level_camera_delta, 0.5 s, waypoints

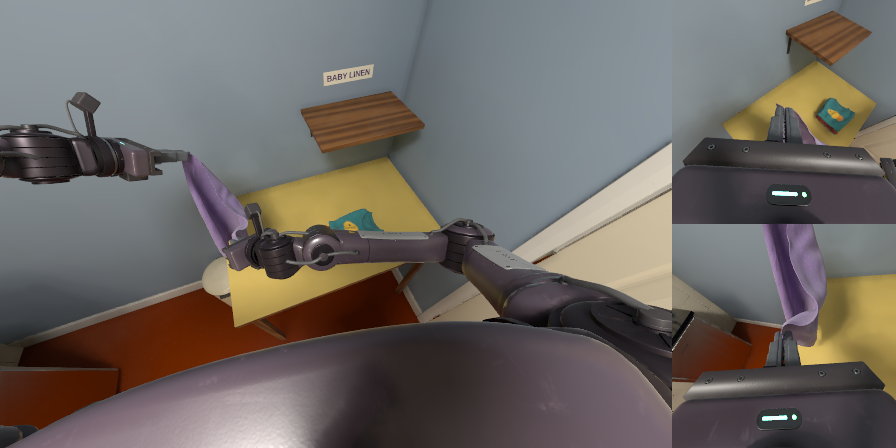R -247 494 271, -71 55 44, 67 31 68, 2. L -361 347 420, 40 57 72, 89 -5 -45, 2. Base. Camera 841, 0 83 55, 100 0 0

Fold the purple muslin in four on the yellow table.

R469452484473493498498 L467507530514500540499 B500500500
